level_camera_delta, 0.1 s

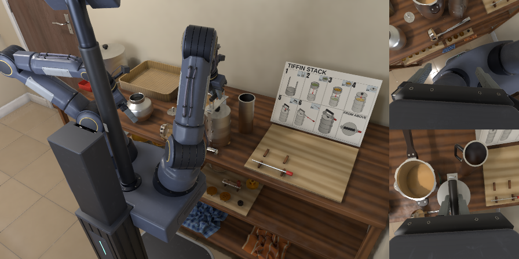R 44 760 1157, 21 95 25, 82 -3 -58, 19. L -298 688 976, 33 93 18, 48 0 -88, 110. Base. Camera 1012, -4 63 77, 100 7 0

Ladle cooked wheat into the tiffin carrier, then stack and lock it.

R500506500500500500481 L500500500 B500500500
